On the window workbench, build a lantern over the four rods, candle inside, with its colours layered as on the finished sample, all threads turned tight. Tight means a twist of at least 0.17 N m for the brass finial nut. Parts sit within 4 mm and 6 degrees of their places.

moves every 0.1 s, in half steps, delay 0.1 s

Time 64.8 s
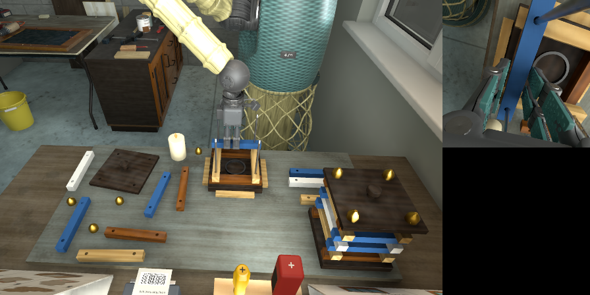C542 R510643422500600499495499400030e429515475

R502414501e487470544
R504402500e487470546
R510398495e497466543
R523400493e510464530
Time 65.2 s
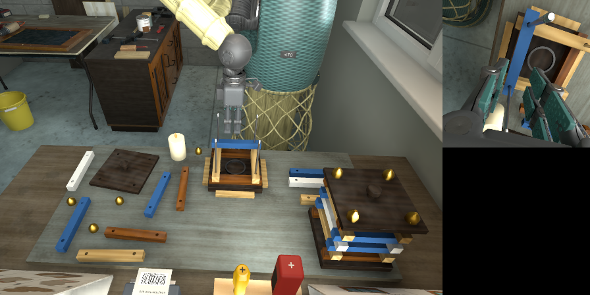C542 R510626422500600499495499400034e426509484

R546412487
R569430480
R589460475e568466453
R601486471e575476436
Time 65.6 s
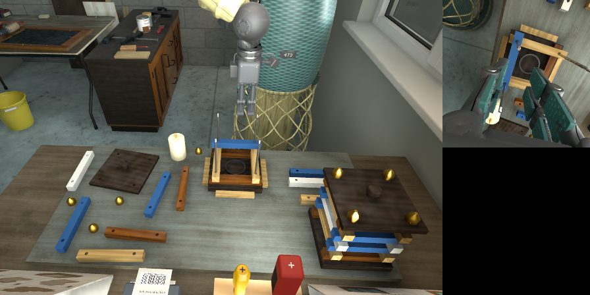C542 R521606419500600499495499400034e433500486

R601510471501502498500e583486427
R601524471e585492426
R601530471e586498427
R600532473e589504430
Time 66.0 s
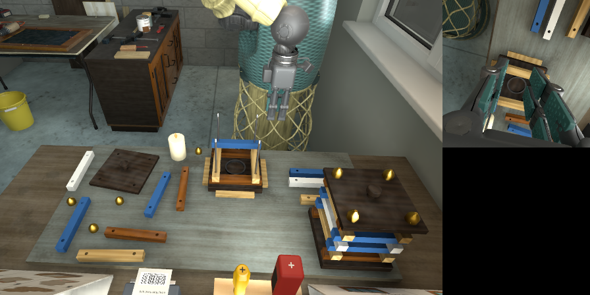C542 R543608413500600500495500400034e450496471

R597538473e587510432
R593548476e586516434
R583562477e581526435
R572576479e576534439
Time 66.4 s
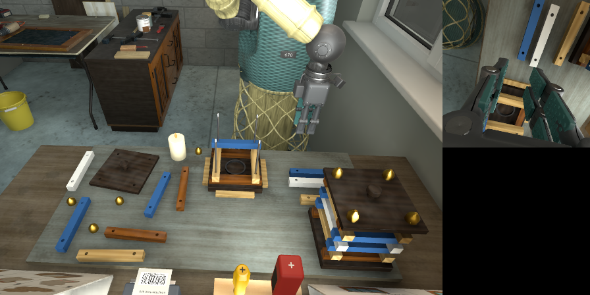C542 R564617407500600500495500400034e470498456

R555588485e567540443
R540596489e556544448
R523598493e543546454
R508596498e532544461
